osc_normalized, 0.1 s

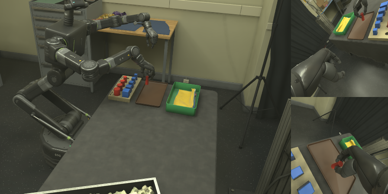R 617 -52 111, 0 0 -100, 88 48 0, 13, tips 15 31 124, 23 58 125, 6 60 125, -10 43 56, -22 41 51. L 544 346 182, 0 0 -100, -81 59 0, 16, tips 15 -25 124, 16 -68 126, 6 -44 74, -10 -40 66, -21 -39 60. Base. Camera 964 -1642 932, -19 84 -51, 97 24 4

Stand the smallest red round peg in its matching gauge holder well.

[-0.062, 0.042, 0.008, 0.000, 0.000, 0.000, 0.99, 0.000, 0.000, 0.000, 0.000, 0.000, 0.000, 0.000, 0.000, 0.000, 0.000, 0.000, 0.000, 0.000, 0.000, 0.000, -0.002, 0.000, 0.001, 0.000, 0.000, 0.000, 0.66, 0.000, 0.000, 0.000, 0.000, 0.000, 0.000, 0.000, 0.000, 0.000, 0.000, 0.000, 0.000, 0.000, 0.000, 0.000, 0.000, 0.000, 0.000]
